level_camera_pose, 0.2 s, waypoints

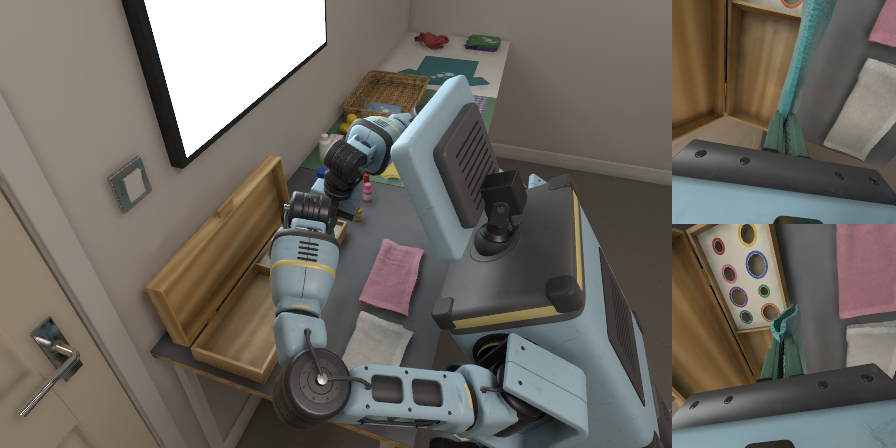R -32 702 821, -21 97 8, 91 23 -34, 4. L -105 701 648, -23 97 9, 91 24 -34, 6. Base. Camera 899, -1 64 77, 100 2 0
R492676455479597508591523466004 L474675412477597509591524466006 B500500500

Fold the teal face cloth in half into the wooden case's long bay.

R484675452481598507592521465001 L466675408480598508592521466007 B500501500
